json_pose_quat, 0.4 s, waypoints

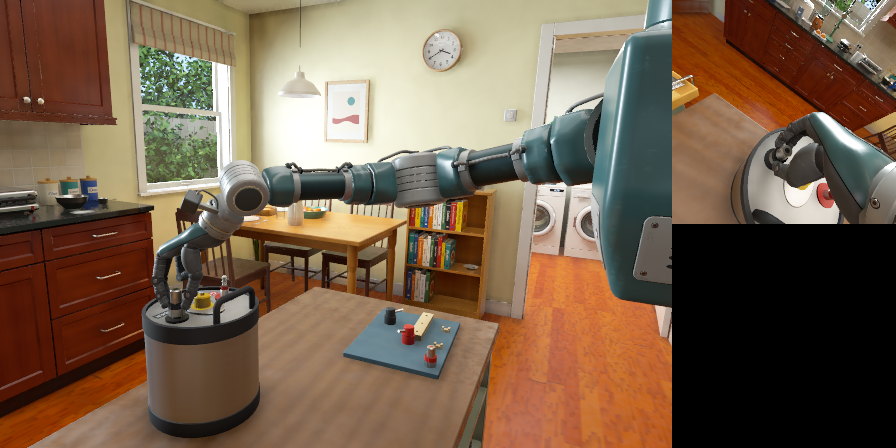R 694 44 1043, -2 15 -99, 99 13 0, 18, tips 15 31 124, 25 63 125, 7 64 125, -10 43 56, -22 42 51. Base. Camera 147 521 1310, 46 -87 -19, -88 -47 2
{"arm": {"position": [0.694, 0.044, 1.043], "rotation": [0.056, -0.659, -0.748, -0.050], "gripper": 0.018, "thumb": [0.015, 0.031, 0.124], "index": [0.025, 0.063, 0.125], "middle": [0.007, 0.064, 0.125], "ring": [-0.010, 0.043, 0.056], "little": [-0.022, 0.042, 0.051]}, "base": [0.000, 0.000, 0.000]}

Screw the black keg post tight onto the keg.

{"arm": {"position": [0.693, 0.044, 1.044], "rotation": [0.035, -0.891, -0.448, -0.065], "gripper": 0.003, "thumb": [0.016, 0.044, 0.120], "index": [0.023, 0.053, 0.123], "middle": [0.006, 0.055, 0.122]}}
